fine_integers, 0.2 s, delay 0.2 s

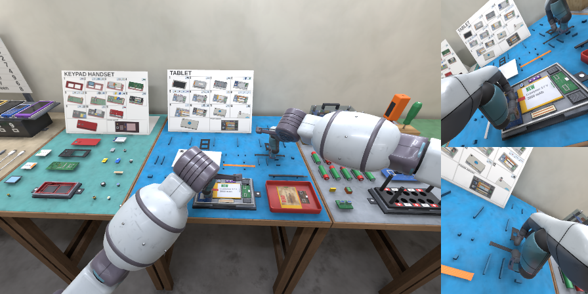R 915 -190 16, 5 4 -100, 99 -16 5, 3, tips 24 41 133, 27 75 135, 9 54 93. L 702 63 17, 4 0 -100, -99 -11 -4, 0, tips 24 -48 133, 28 -64 135, 9 -54 90. Base. Camera 236 3 555, 80 3 -60, 4 -100 0
91518,-18973,1580,23869,20345,1032,286,2408,4140,13290,2673,7507,13524,884,5426,9292,70178,6310,1655,-23174,20733,-443,0,2377,-4811,13285,2798,-6432,13452,862,-5395,9006,0,0,0

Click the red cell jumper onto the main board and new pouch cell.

91502,-18975,1490,23871,20348,1025,273,2401,4080,13274,2673,7538,13549,883,5424,9270,70089,6329,372,-23173,20753,-379,0,2480,-5311,13104,2908,-6066,13344,865,-5442,8461,-2,-3,-4
